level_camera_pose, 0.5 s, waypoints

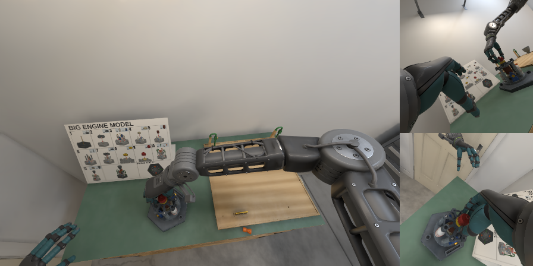R -137 569 156, 0 100 0, -99 0 -17, 35, tips 15 22 125, 24 73 126, 6 72 125, -10 40 66. L -390 573 16, 34 64 68, -27 76 -58, 96, tips 15 12 123, 21 -106 124, 4 -106 125, -13 -107 122. Base. Camera 722, 0 78 62, 100 0 0
R466642289500600500401500483035t500500500i500500500m500500500r500500500 L403643254534564568473576442096t500500500i500500500m500500500r500500500 B500500500

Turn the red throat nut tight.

R466642289500600501456501410035t500499500
